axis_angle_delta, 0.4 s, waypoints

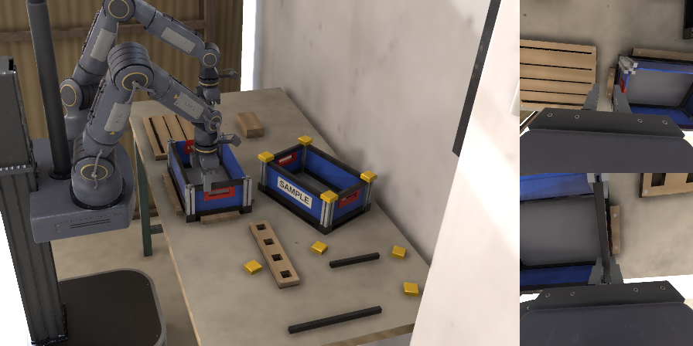R 367 -225 96, 0 0 -100, -1 -100 0, 11. L 460 98 146, 0 0 -100, -1 -100 0, 26. Base. Camera 6 -1636 1086, 29 79 -54, 95 -32 4

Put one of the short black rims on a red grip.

right position: 0.0 -0.1 0.0; rotation: 0.25 0.97 0.00 0.1; gripper: 5.2
left position: 0.0 0.0 0.0; rotation: 0.11 -0.86 0.50 0.1
base: 0.0 0.0 0.0
